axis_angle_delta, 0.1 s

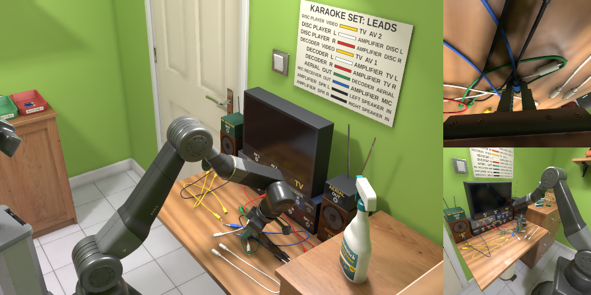R 538 -157 818, -11 49 -86, -98 -22 0, 13. Base. Camera -393 -850 1822, 66 57 -49, 65 -76 -1

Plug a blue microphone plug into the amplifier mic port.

position: 0.0 0.0 -0.1; rotation: -0.60 0.80 0.05 0.3; gripper: 0.7
